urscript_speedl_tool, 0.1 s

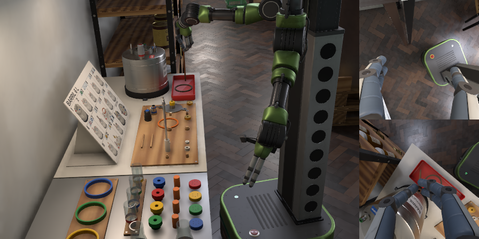R -16 656 1990, 0 94 35, 68 25 -69, 1, tips 0 -10 145, 12 6 146, -12 10 147. L 208 856 1218, -26 94 22, 36 -12 93, 126, tips 0 75 145, 12 -74 147, -12 -74 147. Base. Camera 868, -3 47 88, 100 6 0

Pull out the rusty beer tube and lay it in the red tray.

speedl(in_tool([-0.081, 0.077, 0.002, 0.34, 0.39, -0.45]), a=5) # right
rq_move(255) # right
set_thumb([0.000, 0.000, 0.000]) # right
set_index([0.000, -0.013, -0.001]) # right
set_middle([0.000, -0.011, -0.007]) # right
speedl(in_tool([0.000, 0.000, 0.000, 0.00, 0.00, 0.00]), a=5) # left
rq_move(0) # left
set_thumb([0.000, 0.000, 0.000]) # left
set_index([0.000, 0.000, 0.000]) # left
set_middle([0.000, 0.000, 0.000]) # left
set_base([0.000, 0.000, 0.00])
